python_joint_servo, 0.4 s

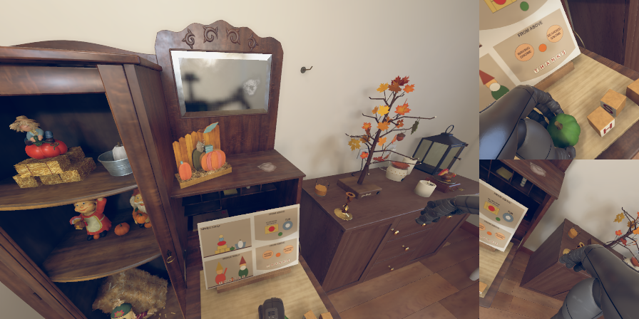R joints 62 104 -33 125 101 -75 20, 312 -399 487, 0 0 -100, 99 14 0, 96, tips 15 -12 123, 21 106 124, 4 106 125, -13 107 122, -28 104 102. L joints 8 2 -63 103 -21 -77 74, 307 -115 81, 3 -28 -96, -100 -7 -1, 43, tips 15 -17 124, 21 -75 125, 4 -74 125, -12 -68 122, -27 -70 109. Torso joints 378. Base. Camera 81 2 768, 89 6 -44, 7 -100 0
right.servo_j([1.089, 1.823, -0.581, 2.187, 1.766, -1.305, 0.351])
right.gripper.move(0.096)
right.move_thumb(0.015, -0.012, 0.123)
right.move_index(0.021, 0.106, 0.124)
right.move_middle(0.004, 0.106, 0.125)
right.move_ring(-0.013, 0.107, 0.122)
right.move_little(-0.028, 0.104, 0.102)
left.servo_j([0.144, 0.035, -1.093, 1.803, -0.373, -1.349, 1.283])
left.gripper.move(0.043)
left.move_thumb(0.015, -0.017, 0.124)
left.move_index(0.021, -0.075, 0.125)
left.move_middle(0.004, -0.074, 0.125)
left.move_ring(-0.012, -0.068, 0.122)
left.move_little(-0.027, -0.070, 0.109)
torso.move(0.378)
base.move(0.000, 0.000, 0.000)

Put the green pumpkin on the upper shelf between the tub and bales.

right.servo_j([1.089, 1.823, -0.580, 2.187, 1.767, -1.306, 0.350])
left.servo_j([0.107, 0.175, -1.024, 2.093, -0.439, -1.427, 1.338])
left.gripper.move(0.028)
left.move_thumb(0.016, -0.031, 0.122)
left.move_index(0.021, -0.066, 0.124)
left.move_middle(0.004, -0.070, 0.124)
left.move_little(-0.027, -0.071, 0.109)
